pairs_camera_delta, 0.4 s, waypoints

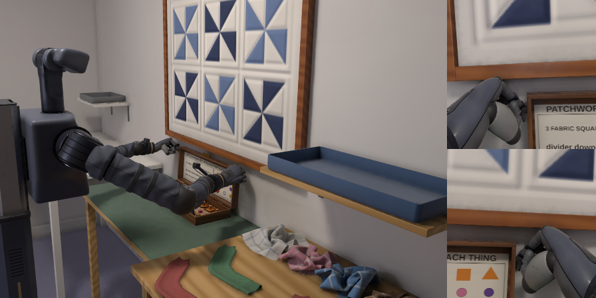R 59 119 1800, 31 31 90, 75 -67 -3, 0, tips 21 44 81, 17 49 125, 6 44 74, -10 40 66, -22 39 60. L -227 16 2220, 84 53 10, -43 76 -49, 0, tips 21 -44 80, 17 -49 125, 6 -44 75, -10 -40 66, -22 -39 60. Base. Camera 705, 1 -97 -23

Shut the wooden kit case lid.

R: position x=-5 y=-1 z=+3 rotation rx=+0.1 ry=-0.3 rz=+0.0 thumb thumb_x=+0 thumb_y=+0 thumb_z=+0 index index_x=-1 index_y=-1 index_z=+0 middle middle_x=+0 middle_y=+0 middle_z=+0 ring ring_x=+0 ring_y=+0 ring_z=+0 little little_x=+0 little_y=+0 little_z=+0 | L: position x=+2 y=+1 z=-5 rotation rx=+0.0 ry=+0.3 rz=+0.0 thumb thumb_x=+0 thumb_y=+0 thumb_z=+0 index index_x=+0 index_y=+1 index_z=+0 middle middle_x=+0 middle_y=+0 middle_z=+0 ring ring_x=+0 ring_y=+1 ring_z=+0 little little_x=+0 little_y=+0 little_z=+0 | base forward=+0 left=+0 turn_left=+0.0
